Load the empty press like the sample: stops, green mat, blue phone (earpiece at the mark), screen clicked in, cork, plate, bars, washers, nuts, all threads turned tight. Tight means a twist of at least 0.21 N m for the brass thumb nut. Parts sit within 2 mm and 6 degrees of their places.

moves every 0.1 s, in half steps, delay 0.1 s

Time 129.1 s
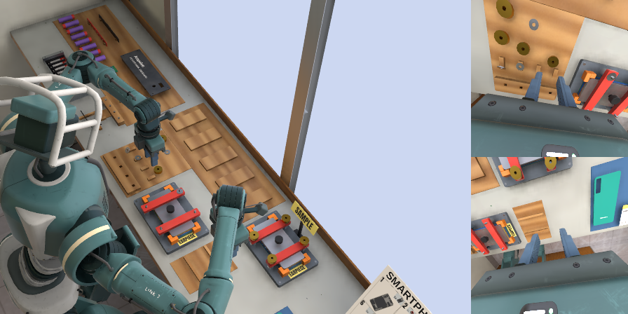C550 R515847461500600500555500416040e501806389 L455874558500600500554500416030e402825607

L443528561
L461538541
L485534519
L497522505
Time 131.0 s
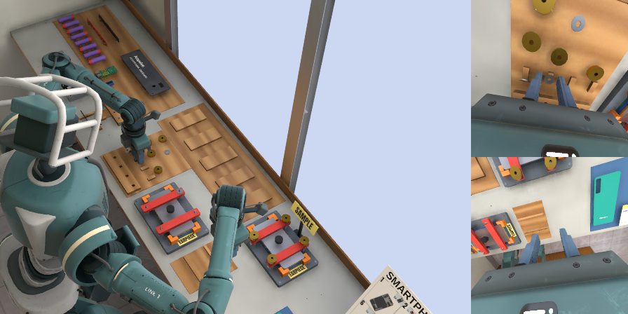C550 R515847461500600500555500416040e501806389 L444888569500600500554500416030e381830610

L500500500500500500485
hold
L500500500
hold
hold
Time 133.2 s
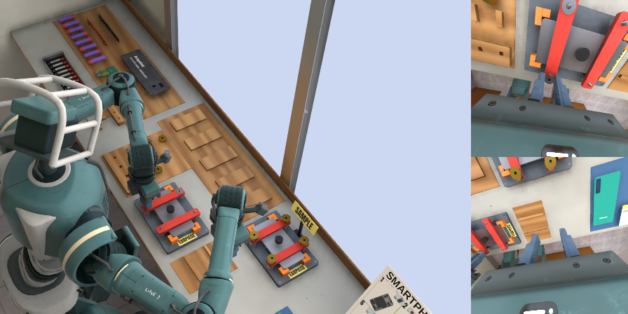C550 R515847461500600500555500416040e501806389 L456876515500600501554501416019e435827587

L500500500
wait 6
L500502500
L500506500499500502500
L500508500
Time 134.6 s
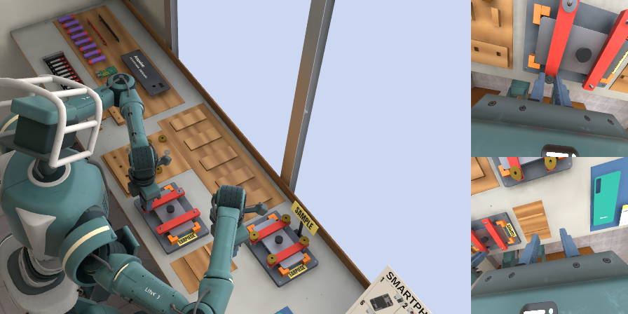C550 R515847461500600500555500416040e501806389 L456878515499600500554500416019e434829587

L500508500
L500506500
hold
hold
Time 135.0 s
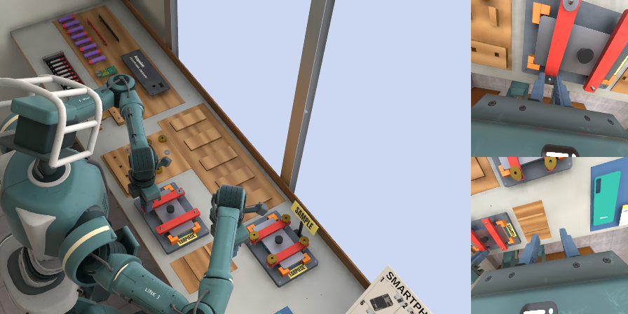C550 R515847461500600500555500416040e501806389 L456879515499600500554500416019e434829587

L500500500
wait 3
L500500500500500500510
L500500500500500500508
hold
hold
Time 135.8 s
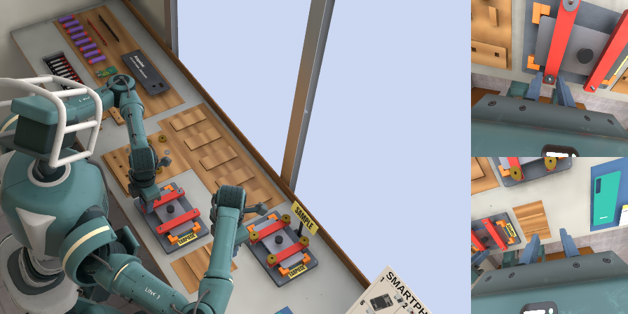C550 R515847461500600500555500416040e501806389 L456879515499600500554500416027e434829587

L500494500
L500480500
L503472517
L509476559
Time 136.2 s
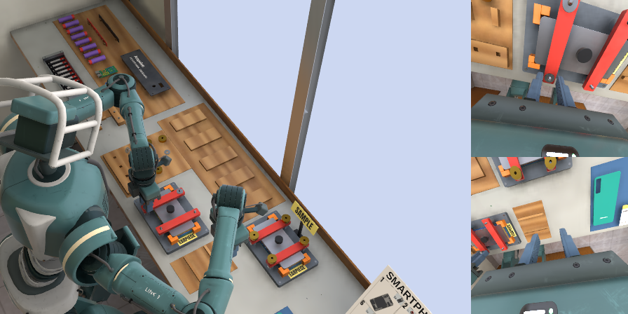C550 R515847461500600500555500416040e501806389 L456877515499600500554500416027e434828587

L518484597500500500503
L519494617
L520500623
L520502623500500500500
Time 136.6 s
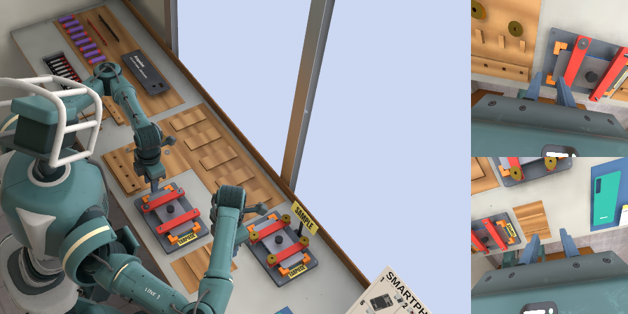C550 R515847461500600500555500416040e501806389 L459874534499600500554500416030e421826598

L522500624
L522500624
L521508619
L517530602
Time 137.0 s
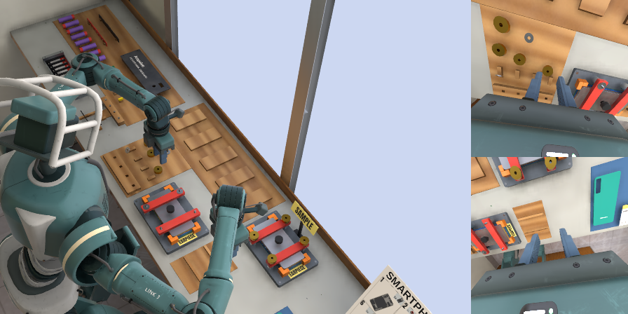C550 R515847461500600500555500416040e501806389 L464874561499600499554500416030e404826606

L513544575e474508507
L508546539
L504532512
L500516500
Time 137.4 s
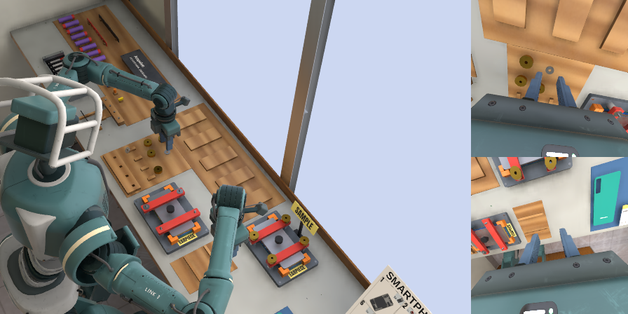C550 R515847461500600500555500416040e501806389 L467882578499600499554500416030e398828608

hold
hold
hold
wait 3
L501512498
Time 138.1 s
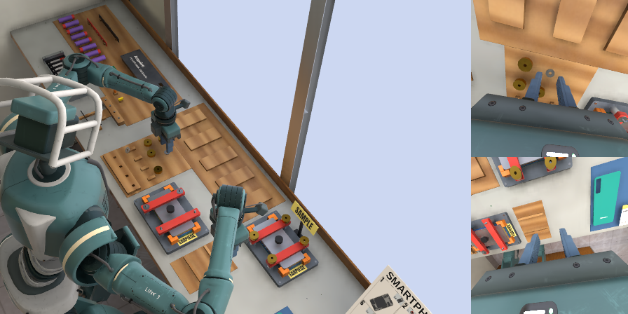C550 R515847461500600500555500416040e501806389 L467884578499600500554500416030e398829608

L502524497
L501528498
L500526500
L500518500
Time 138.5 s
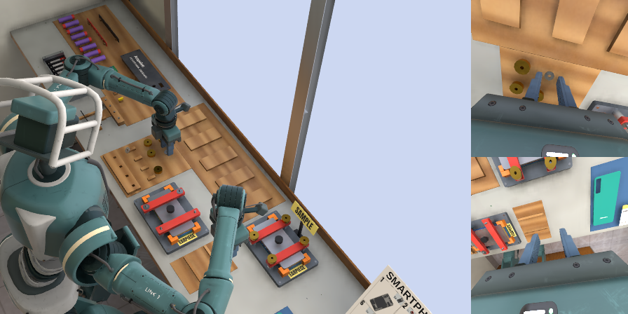C550 R515847461500600500555500416040e501806389 L467888578499600500554500416030e398831608

L500508500
hold
hold
L501504498500500500486
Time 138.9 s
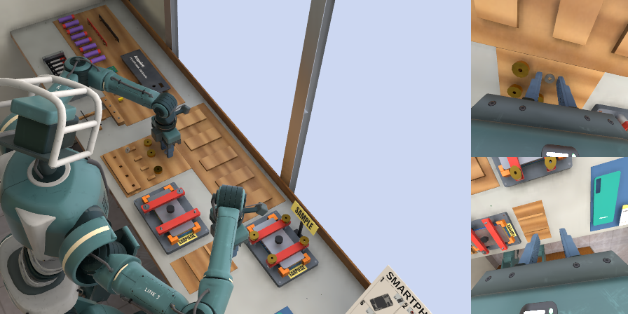C550 R515847461500600500555500416040e501806389 L467890578499600500554500416030e398832608

hold
L500504500
hold
L499504502500500500496
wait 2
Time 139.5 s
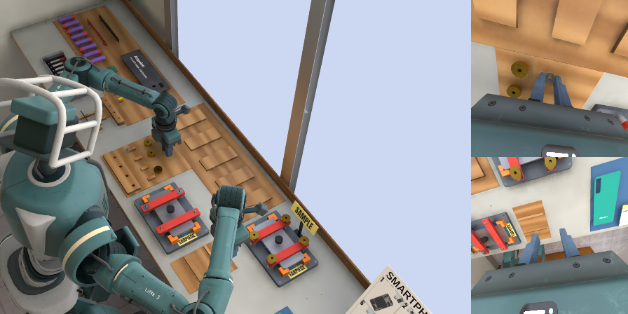C550 R515847461500600500555500416040e501806389 L467890578500600500554500416018e398832607

L499488502
L501468498
L506438487
L511422469
L523438436e549472487
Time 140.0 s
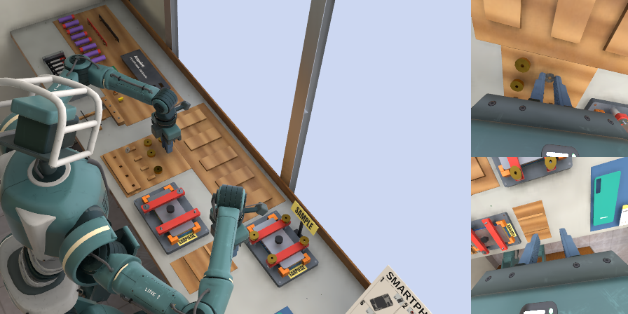C550 R515847461500600500555500416040e501806389 L467883577500600500554500416018e399829608

L535466403e574482474
L542488389e591496459
L543498387e592502450
L543500387e585500446
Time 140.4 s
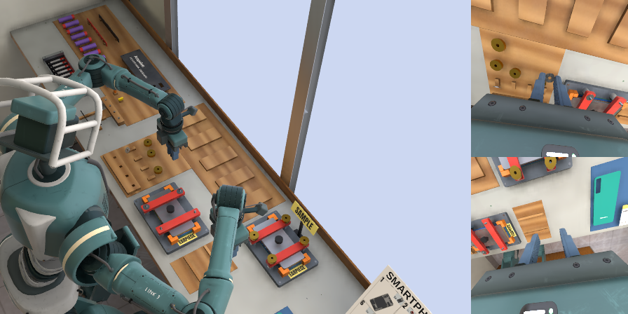C550 R515847461500600500555500416040e501806389 L474874558499600500554501416018e415825602

L543500387
L542500384
L541502386
L540500395
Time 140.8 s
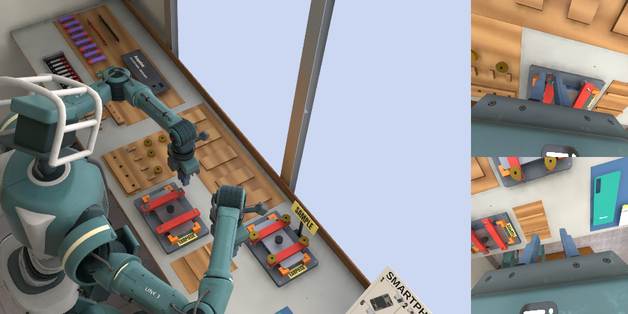C550 R515847461500600500555500416040e501806389 L484874533499600500554501416018e434825588

L535502406
L523508436
L511512469
L504510491
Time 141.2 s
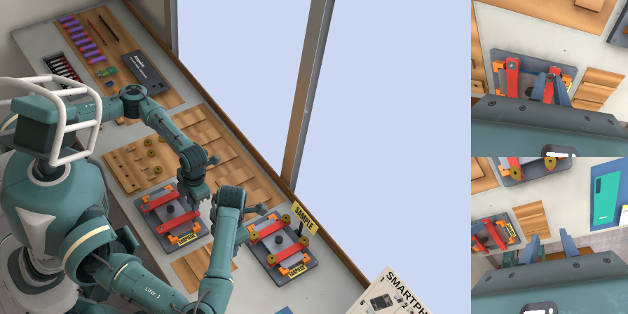C550 R515847461500600500555500416040e501806389 L491874513499600501554501416018e446826572

L501504498
Le501492503
hold
hold
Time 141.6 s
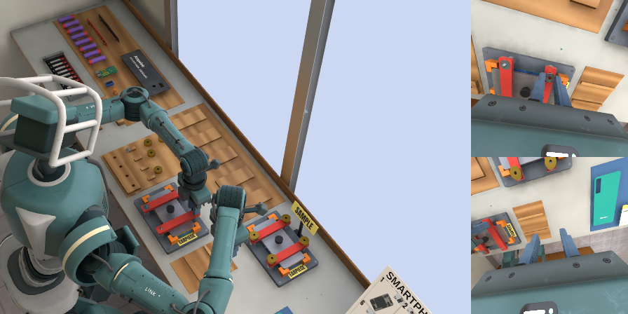C550 R515848461500600500554500416040e501807389 L492876511500600500554500416018e447826571

hold
hold
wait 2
L500502500
L500506500
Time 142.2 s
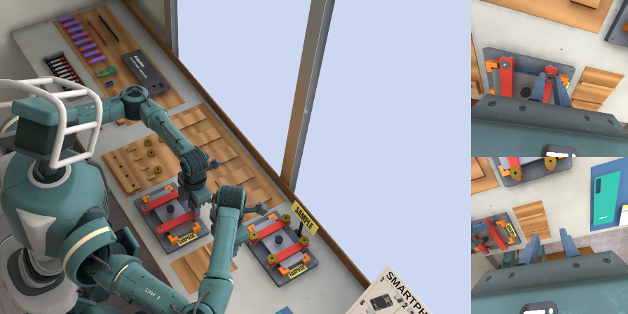C550 R515847461500600500555500416040e501807389 L492876512500600500554500416018e447826571

L500508500
L500508500
L500510500
L500510500
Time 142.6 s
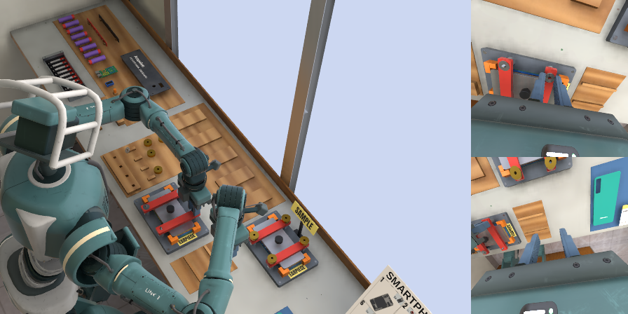C550 R515847461500600500555500416040e501807389 L492877512500600500554500416018e446826571

L500508500
L500508500
L500508500
hold
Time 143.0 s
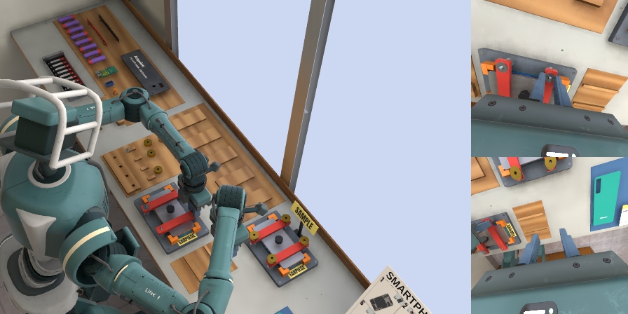C550 R515847461500600500555500416040e501807389 L492879512500600500554500416018e446827571

hold
L500502500500500500510
L500502500500500500509
hold
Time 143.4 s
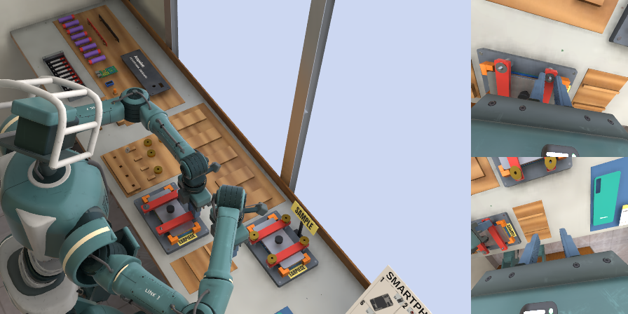C550 R515847461500600500555500416040e501807389 L492879512500600500554500416023e446828571

hold
L500498500
L500486500
L497472505
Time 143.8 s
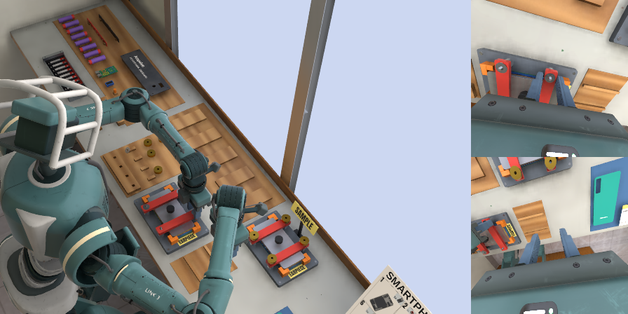C550 R515847461500600500555500416040e501807389 L492879512500600500554500416027e446828571

L473472530
L446480560500500500503
L429490580
L422496587e423498588
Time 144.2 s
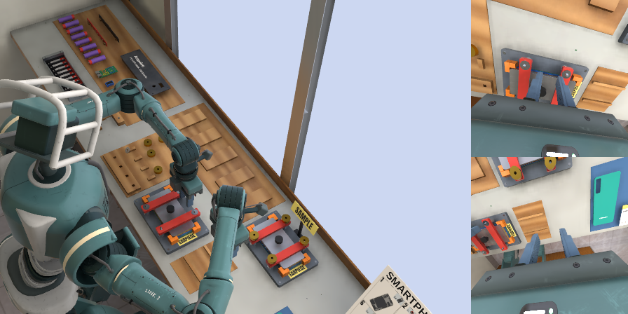C550 R515847461500600500555500416040e501807389 L484874521500600500554500416030e442826579

L420500589
L419500591
L419502591501498503500
L419502591
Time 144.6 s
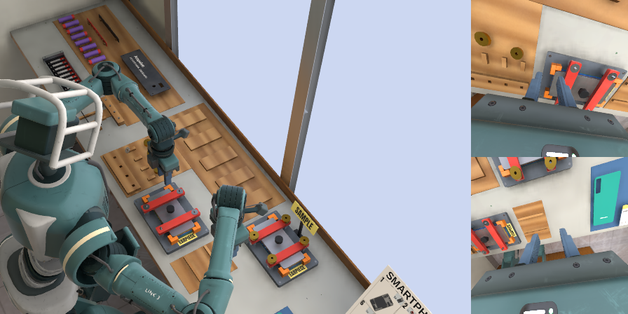C550 R515847461500600500555500416040e501807389 L466873540500600500554500416030e423826597

L418500590
L418500590500500500500
L419502591e363490530
L422504590
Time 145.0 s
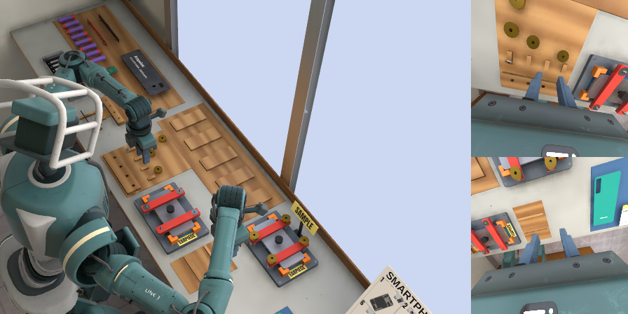C550 R515847461500600500555500416040e501807389 L448874560500600499555500416030e396827609

L429516580
L440532566502498501500
L466536537
L488532514
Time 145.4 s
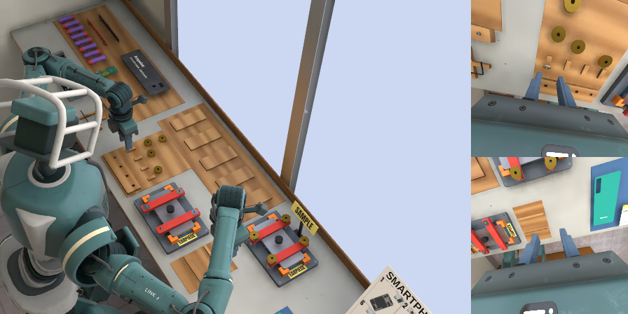C550 R515847461500600500555500416040e501807389 L434878576500600500556500417030e368826610

L499520502
hold
hold
L500500500
hold
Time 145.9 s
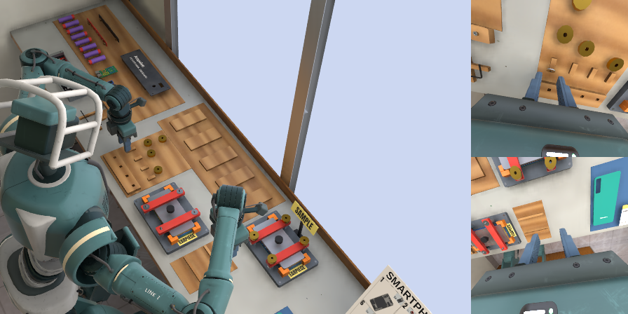C550 R515847461500600500555500416040e501807389 L433882577500600500556500417030e366827610

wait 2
Re500490500 L503512499e503494499
L503524499499502502500
L501528498
L500528500
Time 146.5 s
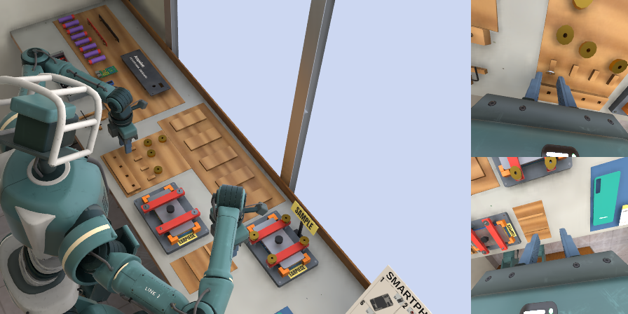C550 R515847461500600500555500416040e501805389 L433885576499600500555500416030e367826610

L502516501
L500506500
hold
hold
L500500500500500500485
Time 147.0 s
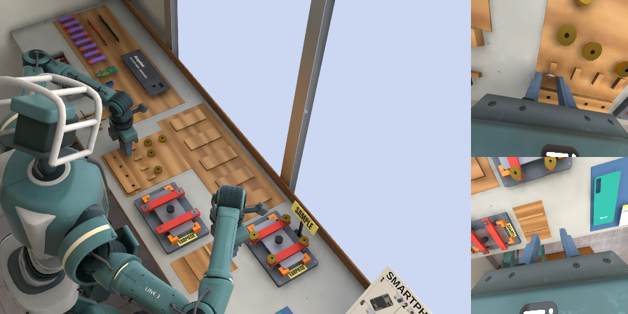C550 R515847461500600500555500416040e501806389 L433888576499600500555500416030e367828610

hold
hold
hold
hold
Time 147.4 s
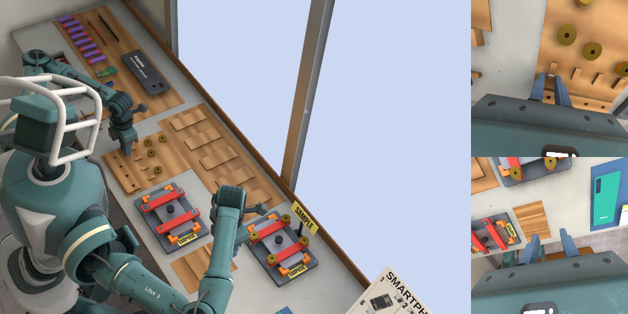C550 R515847461500600500555500416040e501806389 L433888576499600500555500416019e367828609

L500500500500500500494
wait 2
L492500495
L483500489
L487504491
L495510497
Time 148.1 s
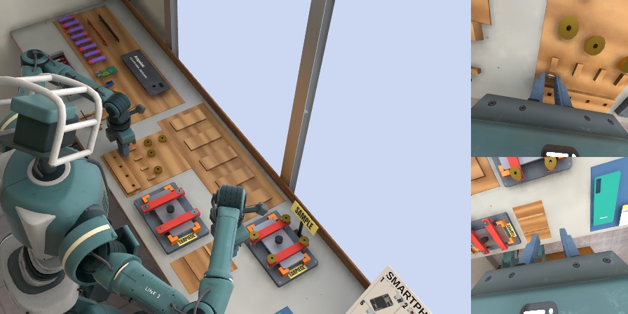C550 R515847461500600500555500416040e501806389 L431888575499600500555500416019e366827609

L498514499
L497516498
hold
hold
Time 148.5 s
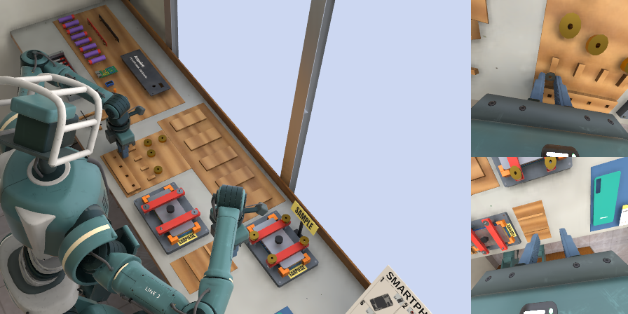C550 R515847461500600500555500416040e501806389 L431890575499600500555500416019e365828609

hold
L498492499
L498472499
L498436499498500503500
L501410491495500508500
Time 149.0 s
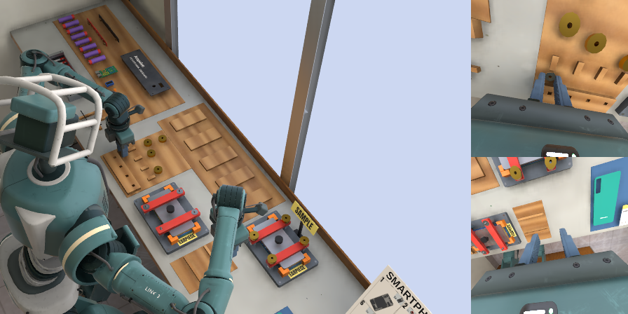C550 R515847461500600500555500416040e501806389 L431887575499600500555500416019e365827609

L514412464493500510500
L532428433493500510500
L543458409492500512500e623488502
L548486393492500512500
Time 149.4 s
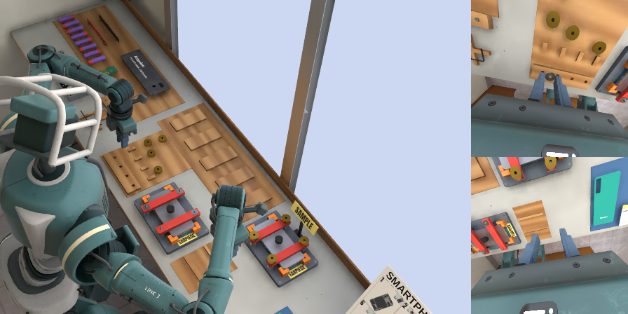C550 R515847461500600500555500416040e501806389 L434869567493600495555500416019e376823611

L551498390491500511500
L551500390492500509500
L549502389492498509500
L550500387492498509500
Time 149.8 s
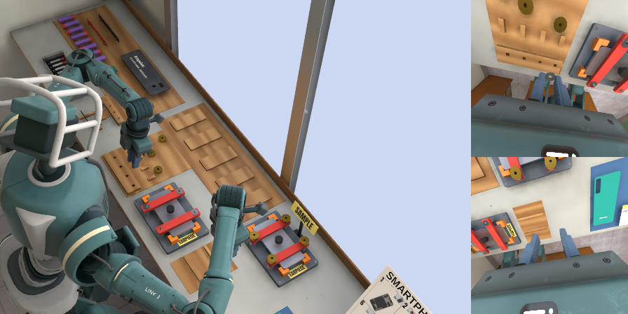C550 R515847461500600500555500416040e501806389 L445867543484598490555501416019e407823606

L552498388492500509500
L551498390492500509500
L551500390491500511500
L551504392492500509500
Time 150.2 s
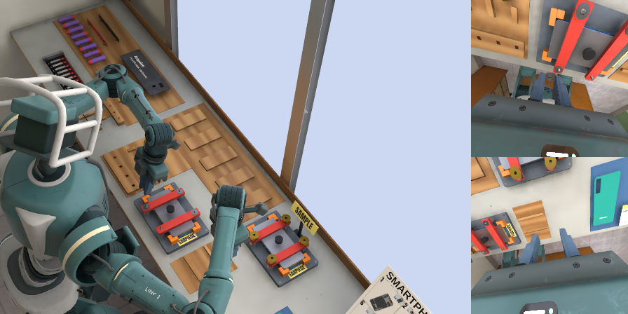C550 R515847461500600500555500416040e501806389 L456867518476596485555501417019e431825590

L543518404493500507500
L535532420493500507500
L522538455
L509536487497500501500e503512492
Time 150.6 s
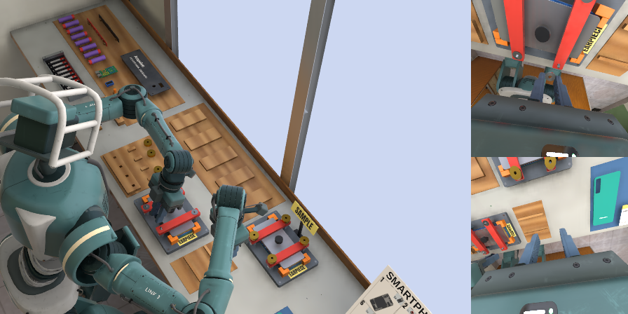C550 R515847461500600500555500416040e501806389 L466870497469593480555501417019e445828572

L502522501e497508501
Le497500505
hold
hold
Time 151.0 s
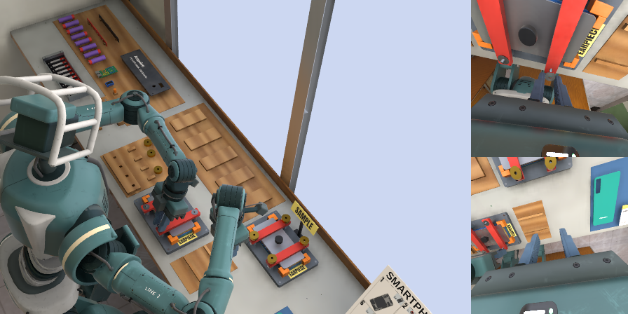C550 R515847461500600500555500416040e501806389 L467875495469593479555500417019e446830571

hold
hold
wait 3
L500496500501500498500
L498492499504500493500
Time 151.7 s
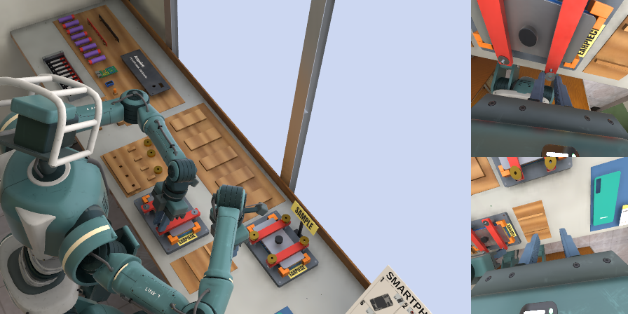C550 R515847461500600500555500416040e501806389 L467875495469593479555500417019e446830571

L498496499509500487500
L500504500513500480500
L500508500513500480500
L500506500514500483500
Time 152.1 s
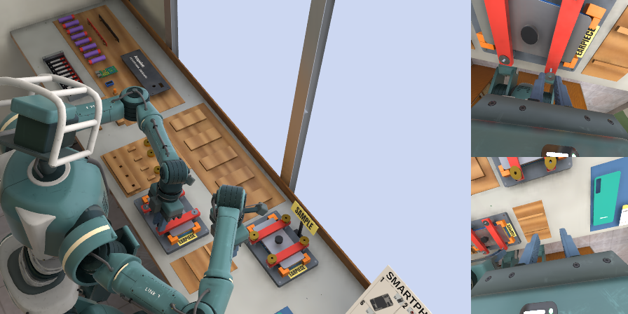C550 R515847461500600500555500416040e501806389 L467875495480597486555500417019e446827571

hold
L500500500502500497500
hold
hold
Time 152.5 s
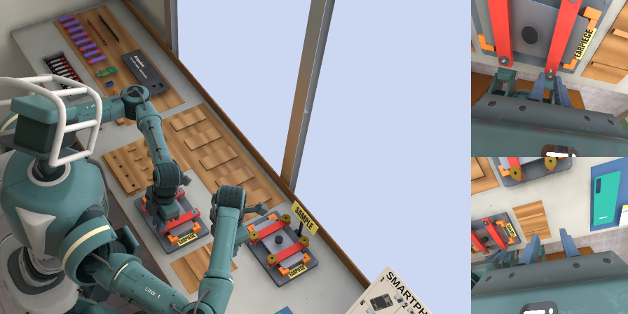C550 R515847461500600500555500416040e501806389 L467875495486599491555500417019e447824570

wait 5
L502502501
L502506501
L502510501
L500508500
L500508500
